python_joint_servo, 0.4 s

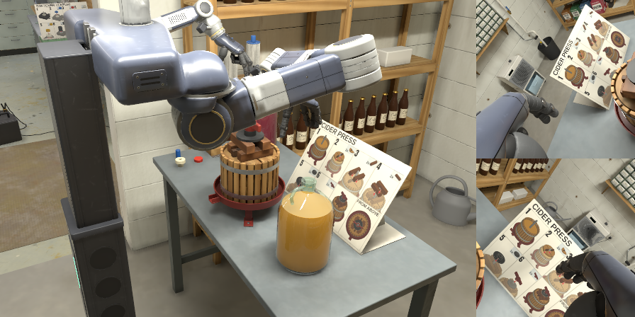R joints 13 106 -102 99 67 -65 80, 483 43 1113, 0 0 -100, 96 26 0, 96, tips 15 -12 123, 21 106 124, 4 106 125, -12 107 122, -27 101 104. L joints 81 92 -77 72 115 -77 -48, 483 450 1173, 0 0 -100, -77 64 0, 90, tips 15 6 125, 24 -99 126, 7 -99 126, -10 -40 66, -21 -39 60. Torso joints 688. Base. Camera -205 -901 1604, 41 79 -46, 89 -46 0
right.servo_j([0.227, 1.853, -1.775, 1.728, 1.163, -1.142, 1.399])
right.gripper.move(0.096)
right.move_thumb(0.015, -0.012, 0.123)
right.move_index(0.021, 0.106, 0.124)
right.move_middle(0.004, 0.106, 0.125)
right.move_ring(-0.012, 0.107, 0.122)
right.move_little(-0.027, 0.101, 0.104)
left.servo_j([1.406, 1.608, -1.352, 1.259, 2.013, -1.350, -0.839])
left.gripper.move(0.090)
left.move_thumb(0.015, 0.006, 0.125)
left.move_index(0.024, -0.099, 0.126)
left.move_middle(0.007, -0.099, 0.126)
left.move_ring(-0.010, -0.040, 0.066)
left.move_little(-0.021, -0.039, 0.060)
torso.move(0.688)
base.move(0.000, 0.000, 0.000)

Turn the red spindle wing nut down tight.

finish()
